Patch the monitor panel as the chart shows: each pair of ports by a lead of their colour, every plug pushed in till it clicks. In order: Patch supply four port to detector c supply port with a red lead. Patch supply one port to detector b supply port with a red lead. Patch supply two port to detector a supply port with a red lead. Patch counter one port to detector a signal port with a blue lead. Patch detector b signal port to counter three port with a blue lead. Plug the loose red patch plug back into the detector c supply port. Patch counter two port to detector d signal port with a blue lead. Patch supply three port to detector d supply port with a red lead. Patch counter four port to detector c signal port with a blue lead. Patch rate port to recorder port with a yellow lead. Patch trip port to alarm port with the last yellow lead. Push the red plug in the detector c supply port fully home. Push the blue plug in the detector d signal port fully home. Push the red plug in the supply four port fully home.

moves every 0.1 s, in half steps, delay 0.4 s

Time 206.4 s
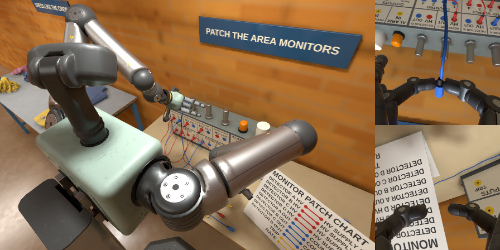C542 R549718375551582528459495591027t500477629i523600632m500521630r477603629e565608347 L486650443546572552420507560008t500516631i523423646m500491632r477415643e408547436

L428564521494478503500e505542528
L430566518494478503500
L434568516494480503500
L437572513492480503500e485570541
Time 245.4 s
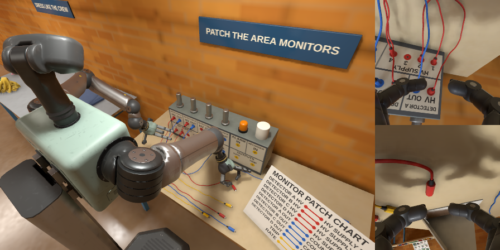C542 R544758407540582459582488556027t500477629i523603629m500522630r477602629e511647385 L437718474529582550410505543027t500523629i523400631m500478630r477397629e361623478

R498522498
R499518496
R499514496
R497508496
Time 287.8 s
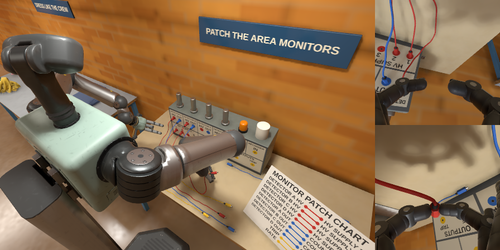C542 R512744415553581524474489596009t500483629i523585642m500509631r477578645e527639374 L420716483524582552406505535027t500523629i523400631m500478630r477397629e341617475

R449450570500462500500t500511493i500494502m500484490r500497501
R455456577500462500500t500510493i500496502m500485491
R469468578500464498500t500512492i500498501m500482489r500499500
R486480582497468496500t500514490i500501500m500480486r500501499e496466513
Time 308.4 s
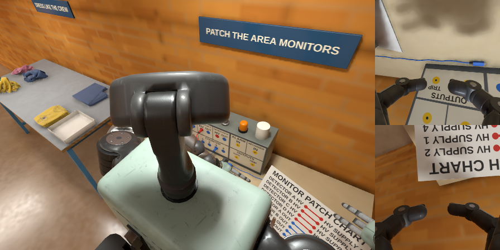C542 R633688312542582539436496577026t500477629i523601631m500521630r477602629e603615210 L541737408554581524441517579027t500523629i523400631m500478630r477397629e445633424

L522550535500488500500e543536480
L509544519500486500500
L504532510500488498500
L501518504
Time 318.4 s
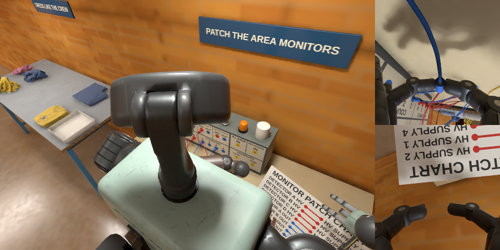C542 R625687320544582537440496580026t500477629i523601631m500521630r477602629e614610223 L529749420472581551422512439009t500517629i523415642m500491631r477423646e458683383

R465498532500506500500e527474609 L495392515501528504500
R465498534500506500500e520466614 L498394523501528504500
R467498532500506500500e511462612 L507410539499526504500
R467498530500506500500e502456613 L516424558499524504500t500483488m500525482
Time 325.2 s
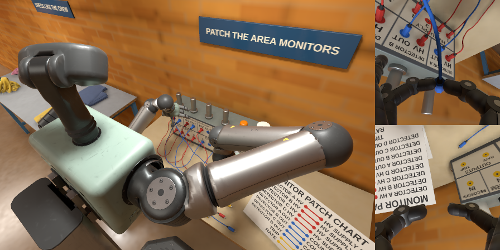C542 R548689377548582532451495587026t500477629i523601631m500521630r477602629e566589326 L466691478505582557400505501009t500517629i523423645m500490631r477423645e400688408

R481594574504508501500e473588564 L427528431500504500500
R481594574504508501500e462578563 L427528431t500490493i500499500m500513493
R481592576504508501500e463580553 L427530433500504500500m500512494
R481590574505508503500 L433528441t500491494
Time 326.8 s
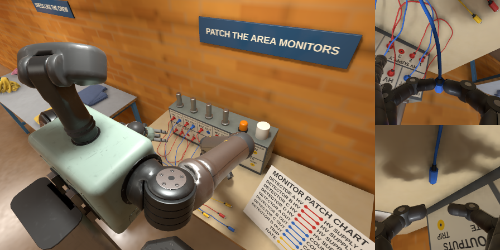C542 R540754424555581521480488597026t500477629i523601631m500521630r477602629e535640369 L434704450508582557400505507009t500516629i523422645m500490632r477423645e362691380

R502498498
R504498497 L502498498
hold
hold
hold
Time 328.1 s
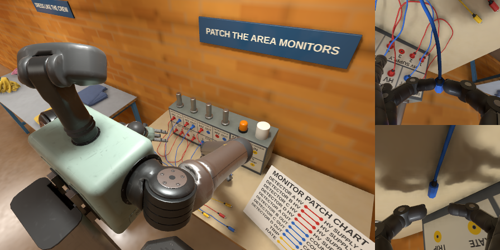C542 R538761425553581525473488596026t500477629i523601631m500521630r477602629e534644368 L435704450508582557400505507009t500516629i523422645m500490632r477423645e362691380

R498510498
hold
hold
Rt500500502
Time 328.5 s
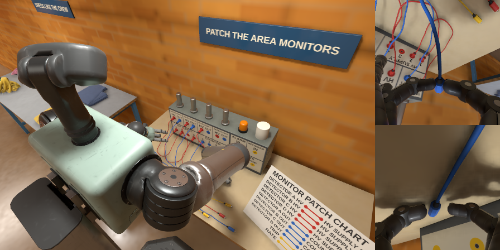C542 R538768425552582526471488595026t500477629i523601631m500521630r477602629e532650366 L435704450508582557400505507009t500516629i523422645m500490632r477423645e362691380

Ri500502498m500499500
R493506497t500504501m500495500
R489508498
R489508498t500504501m500495500
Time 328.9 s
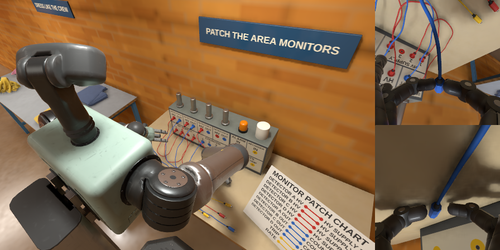C542 R538768425552581526471489595026t500478627i523601631m500521630r477602629e531650366 L435704450508582557400505507009t500516629i523422645m500490632r477423645e362691380

Rm500495500
Rm500495500
Rt500503501m500495500
Rm500495500
Rt500504501m500500501
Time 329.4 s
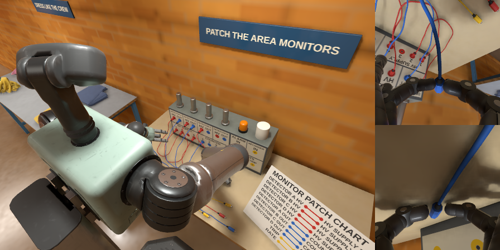C542 R538768425552581526471489595019t500480627i523600632m500516630r477602629e531650366 L435704449508582557400505507009t500516629i523422645m500490632r477423645e362691380

Rt500500501m500499499
Rt500502500i500501499m500496497r500498502
Rt500503499i500497502m500492495r500495504
Rt500504499i500494505r500494505
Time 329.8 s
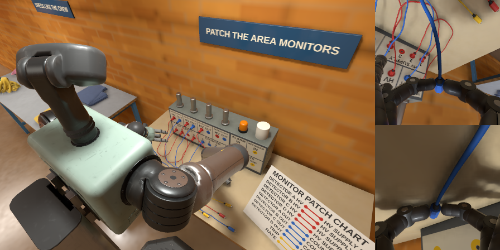C542 R537768425552581526471489595013t500481628i523600632m500511631r477602629e531650366 L435704449508582557400505507009t500516629i523422645m500490632r477423645e363691380

Rt500505499i500493505m500493497r500494505
Ri500493505m500494498r500494505
Ri500493505r500493505
Rr500493504
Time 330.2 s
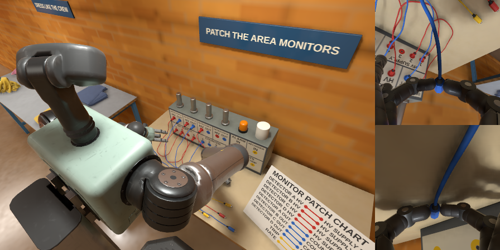C542 R537768425552581526471489595011t500482627i523599633m500510629r477601630e531650366 L435704449508582557400505507009t500516629i523422645m500490632r477423645e363691380

Rt500507498m500492496r500493504 L502500498500502500500
Rt500512495m500484491r500493504 L511508492500504502500
Rt500517491i500493505m500477484 L526518483500506502500
Rt500517490m500476483r500495503 L548532475500512502500
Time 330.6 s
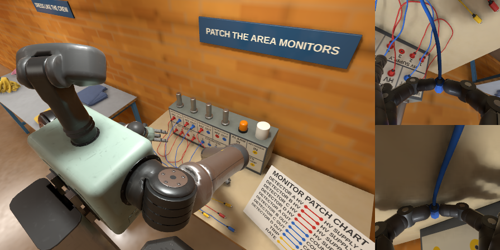C542 R537768425552581526471488595010t500482628i523596635m500509629r477593636e531650366 L435704450508582557400505507009t500516629i523422645m500490632r477423645e362691380

Rt500518489r500494503 L567546466499518504500
R495500497m500475482r500494503 L578554458499520506500t500490494m500514492
R495492497 L584558455499520504500t500489493m500516490r500499500e542494576
R497478496500498498500t500518489i500493504m500475481 L585560455501522504500t500487491m500519488e556490578
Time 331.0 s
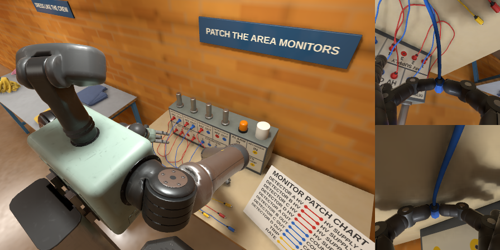C542 R537768425552581527471487595009t500482628i523595635m500509630r477585641e531650366 L437706448509581557401505509009t500516629i523422645m500490631r477423645e362691383

R495462495500496498500 L585560453501524504500t500486490m500521486e569486581
R493448493500494500500t500515491i500494504m500478485r500498501 L585558465499522504500t500484489m500523483e579474590
R488438492500492500500t500512493i500493504m500483489r500495502 L588558479499522504500t500483488m500525481e592454608
R488444490500492498500t500509495i500493504m500486492r500496502 L581554500501522504500e591428624
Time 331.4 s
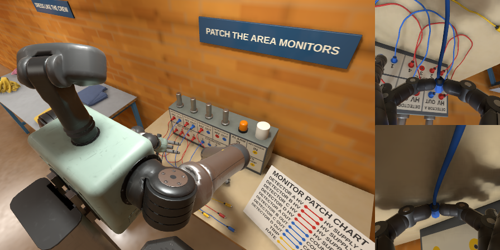C542 R536767425551582527471487595009t500483629i523593637m500509631r477579644e532650366 L454717440514582556403501523009t500516629i523422645m500490631r477423645e367689400

R488454488498490498500t500511493i500497501m500484489r500499501 L572550520501520504500e580414620
R493454485498486498500t500514491i500498501m500480486r500501500 L567548533499520504500t500483487e573412595
R502436479498474498500t500512493i500498501m500483489 L569548547499522504500
R518418473496464499500t500509494i500497501m500487492e567424456 L573546556498520502500
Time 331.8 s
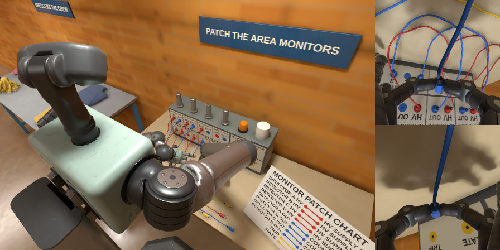C542 R535757424550582529467487593009t500483629i523585642m500509631r477577645e538643365 L473731433520581554408497539008t500516629i523422645m500490631r477422645e384683420

R529410471495458497500t500511493i500498501m500484490e577424430 L569542557500518502500
R535408469495454497500t500513492m500482488r500501499e579432403 L562540552500514500500
R534414472497456496500t500515491i500499500m500479486e568446391 L548536544498510498500
R528422475497460496500t500516489i500499500m500477483e554458393 L537530538498506498500
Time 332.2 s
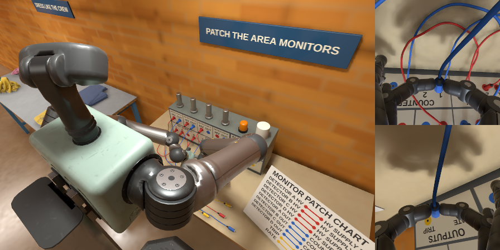C542 R534746421547581534455489589009t500483629i523581644m500509631r477576646e545634362 L488743440525582552415492552008t500516629i523422645m500490631r477422645e401665441

R517444483497472496500t500518488m500475481e533476423 L527524528t500482488m500528478
R510462490500482498500 L518518521
R503484495t500516489i500499500m500477483 L508508511t500482489m500528479
Rt500512492i500497501m500482488r500498501 Lt500485492i500502501m500523484r500502500
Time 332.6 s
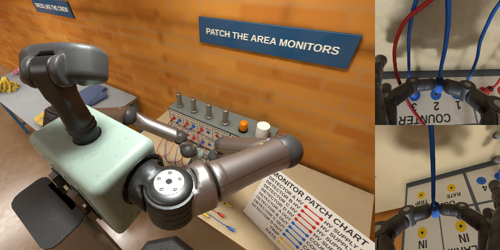C542 R540727416536582545429493570009t500483629i523578645m500509631r477576646e562619343 L501752453528582551420490559008t500516629i523422645m500490631r477422645e413658443

Rt500509494m500487492r500497501 Lt500488494i500504501m500518489r500503501
Ri500499500r500499501 Lt500490494i500503501m500516490
Ri500501500 Lt500490494i500501500r500499500
Rr500502499 Li500498499
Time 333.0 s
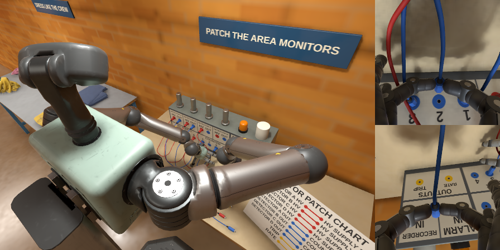C542 R543718413530582549419494558008t500483629i523577645m500509631r477577645e567615331 L506756458529582550421491560008t500516629i523422645m500490632r477422645e418657442

hold
hold
L501492508498502500500
L505484517496504503500
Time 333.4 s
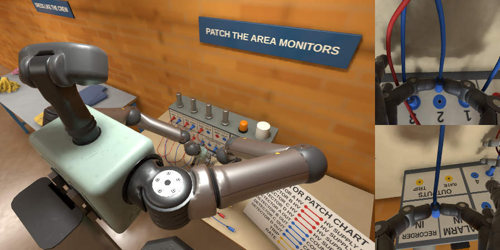C542 R543718413530582549419494558009t500483629i523576646m500510631r477576646e567615331 L506756457529582550421491561008t500516630i523425646m500490632r477424646e418657442

L508480525496504503500
L510484525496502503500
L510490521498502502500
L509494515
L504496510
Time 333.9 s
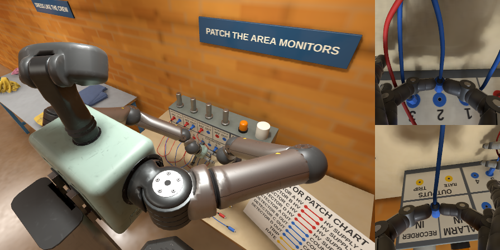C542 R543718413530582549419494558009t500483629i523577646m500510631r477577645e567615331 L507755459529583548422491562008t500516630i523424645m500490632r477423646e418656442

hold
hold
hold
hold
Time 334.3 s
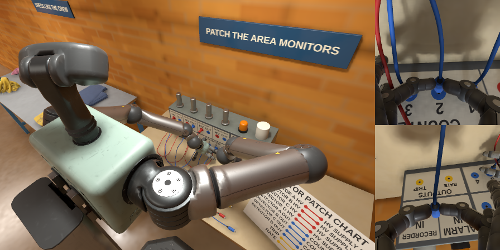C542 R543718413530582549419494558009t500483629i523577646m500510631r477577645e567615331 L509753464529584546423491563008t500516630i523423645m500490632r477423646e420655443

Ri500501499m500488493
L494500501
hold
L496498499
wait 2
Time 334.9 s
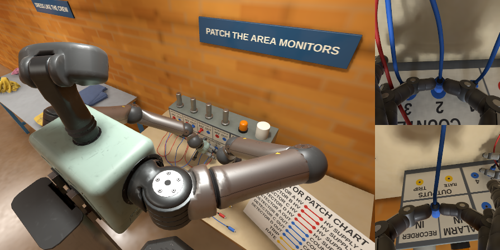C542 R543718413530582549419494558009t500483629i523577645m500510631r477577645e567615331 L510753464529584546423491563008t500516630i523423645m500490632r477423646e420655443

L502498502
L505498505
L508496509
L506496509
L506496509500502500500t500488493i500499500m500519488r500499499
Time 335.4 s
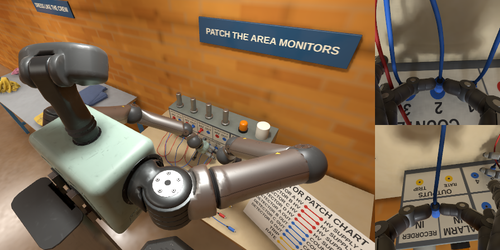C542 R543718413530582549419494558009t500483629i523578645m500510631r477577645e567615331 L509753465528584546423491563008t500516630i523423645m500490632r477423646e420655443

L506496511500504498500t500486492m500521486
L506496509500504498500t500485490m500523483
Lt500483489m500526481
Lt500482488m500528478
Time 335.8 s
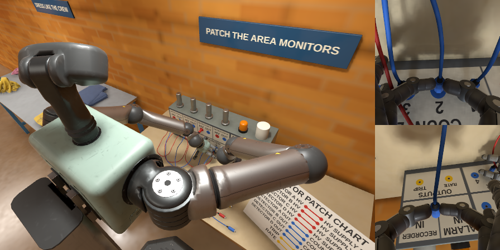C542 R543718413530582549419494558009t500483629i523578645m500510631r477577645e567615331 L511753466528584546423491563008t500516630i523423645m500490632r477423646e421655442

Lt500481487m500529477
hold
hold
L505496507
L506496509
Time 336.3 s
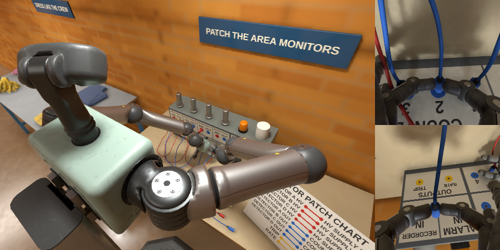C542 R543718413530582549419494558009t500483629i523578645m500510631r477577645e567615331 L511753467530584546425491565008t500516630i523422645m500491632r477422645e421654442

hold
hold
L503496504m500528477
L498498500t500486491i500494497m500521484r500494497
Lt500496497i500484491m500505494r500483491
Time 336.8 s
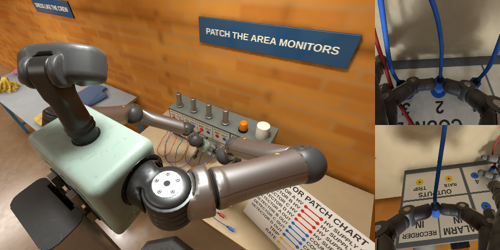C542 R543718413530582549419494558009t500483629i523578645m500510631r477577645e567615331 L511753467530584546425491565008t500516630i523422645m500491632r477422645e421654442

L498498498500500500500t500503499i500481489m500492498r500480488
L497498494500498500500t500505500i500484489m500490499r500485490
L498500490500496500500t500505500i500489491m500490500r500490492
L498502486500496500500i500495496m500495501
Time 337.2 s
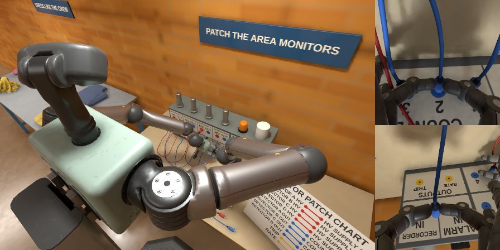C542 R543718413530582549419494558009t500483629i523578645m500510631r477577645e567615331 L511753467530584546425491565008t500516630i523421645m500491632r477421644e421654442

L498502486500496500500t500501500i500493494
Lm500498501r500498498
Li500497497
Lm500497501
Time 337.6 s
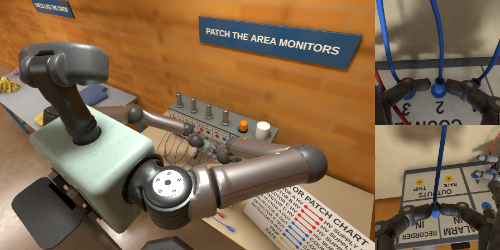C542 R543718413530582549419494558009t500483629i523578645m500510631r477577645e567615331 L511753466529584546423491564019t500519629i523403634m500483630r477401633e421655442

hold
Lt500498500m500500501
L498498500t500494500m500504501
L498498502
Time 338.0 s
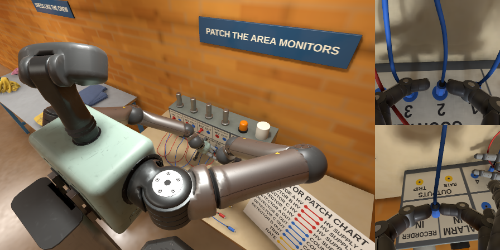C542 R543718413530582549419494558009t500483629i523578645m500510631r477577645e567615331 L511754465528584547422491562020t500521629i523397629m500483630r477398629e421655441

Lt500501500m500505500
Lt500502500m500505500
Lm500505500
Lm500505500
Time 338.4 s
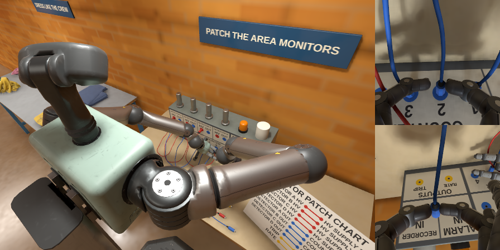C542 R543718413530582549419494558009t500483629i523578645m500510631r477577645e567615331 L511754465528584547422491563016t500518629i523398629m500484631r477397629e421655441

Lm500505500
Lm500505500
Rt500509493m500488494 L500494500t500495498m500505497r500501501
L503492504t500494498i500503503m500506496r500504503
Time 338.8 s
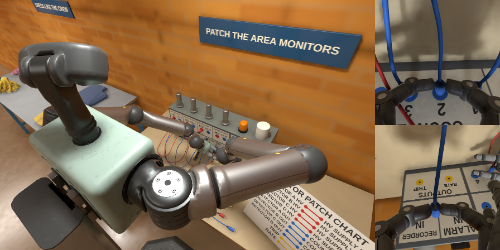C542 R543718413530582549419494558009t500483629i523578645m500510631r477577645e567615331 L511754465528584547422491562011t500519629i523398629m500490631r477397629e421655441

L505494507t500493497i500506505m500507495r500506505
L506494511t500493497r500506505
L509494515t500492497i500505504m500509495r500505504
L509496517i500505504m500510494r500505504
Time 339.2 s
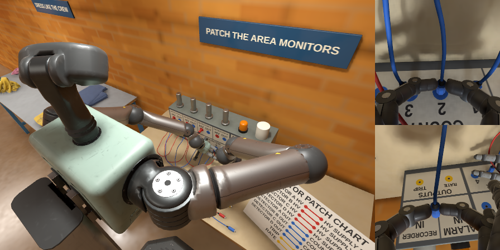C542 R543718413530582549419494558009t500483629i523578645m500510631r477577645e567615331 L511753465528584547422491562009t500519629i523398629m500493631r477398629e422655441

L509496515t500491496i500505504m500511494r500505503
L508496511i500503502m500511493
Lm500512493
Lt500490495m500513492r500501501
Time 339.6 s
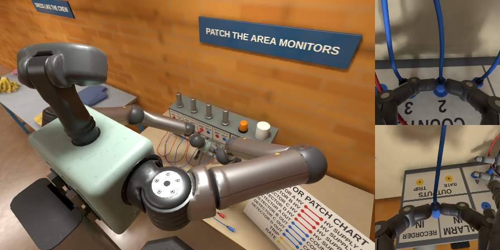C542 R543718413530582549419494558009t500484629i523578645m500510632r477577645e567615331 L512753466528584547422491562009t500518629i523404634m500492631r477404635e423655441

Li500501501m500514492
hold
Lt500489494i500502501m500515491r500502502
L500498500t500491495i500499499m500509493r500499500
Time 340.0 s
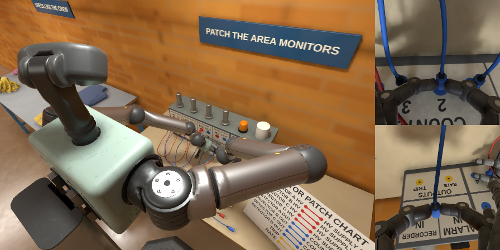C542 R543718413530582549419494558009t500484629i523578645m500510632r477577645e567615331 L513753468528584547423491563009t500518630i523408637m500492631r477408637e424655441

L497498496t500497498i500493495m500498497r500495497e504496501
Lt500502499i500489491m500490499r500492493
L497498494t500503500i500491492m500488500r500492493
L492498491t500504500m500489501r500493494
